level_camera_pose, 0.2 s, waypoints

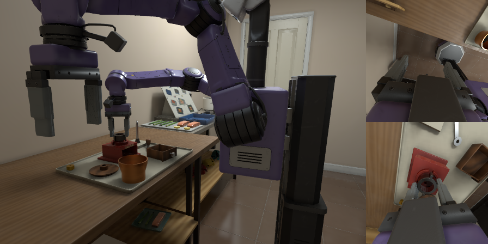R -258 217 890, 1 100 0, 100 -1 6, 49. L -190 73 379, 0 100 0, 34 0 94, 94. Base. Camera 324, 0 18 98, 100 -1 0
R436554472501600500600499506049 L452518345500600500534500594094 B500500500

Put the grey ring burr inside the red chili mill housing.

R436555472501600500600499507039
